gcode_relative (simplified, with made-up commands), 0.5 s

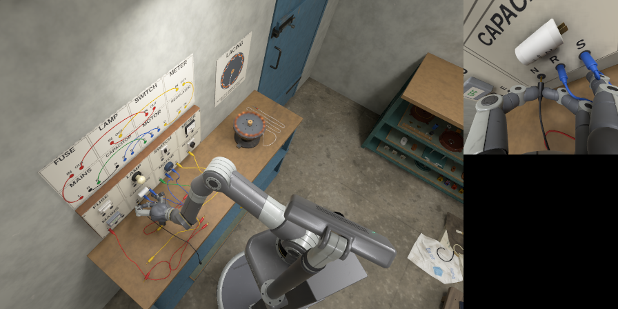R 550 536 934, 65 65 -40, 34 -71 -62, 4, tips 0 -15 159, 30 95 176, 0 13 162, -30 95 177. Base. Camera -119 443 2381, 47 -26 -85, -38 -92 7

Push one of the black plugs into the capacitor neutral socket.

G91 G1 X0.8 Y-2.8 Z3.5 A3.0 B-5.7 C-3.8 S0.0
